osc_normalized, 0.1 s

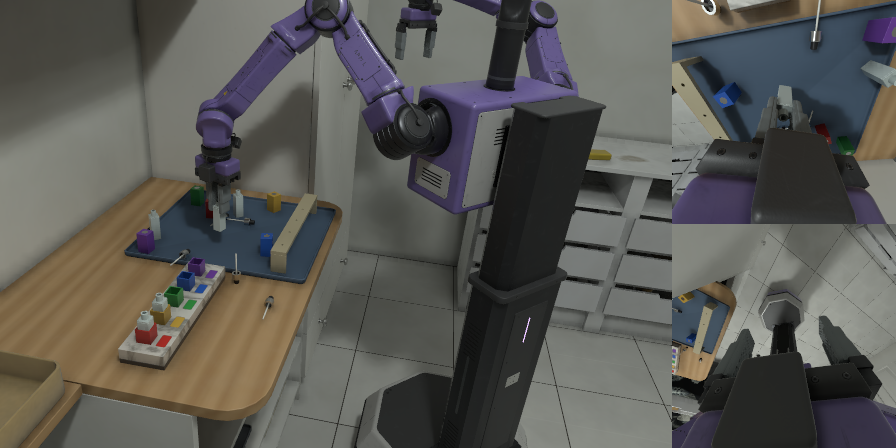R 464 -102 418, 0 0 -100, 0 -100 0, 94. L 350 544 119, 1 0 -100, 89 46 0, 21. Base. Camera -778 986 704, 73 -51 -46, -54 -84 6

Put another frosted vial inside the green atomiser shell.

[0.000, 0.000, 0.000, 0.000, 0.000, 0.000, -1.00, -0.111, 0.094, 0.015, -0.001, -0.004, 0.057, 0.69, 0.000, 0.000, 0.000]
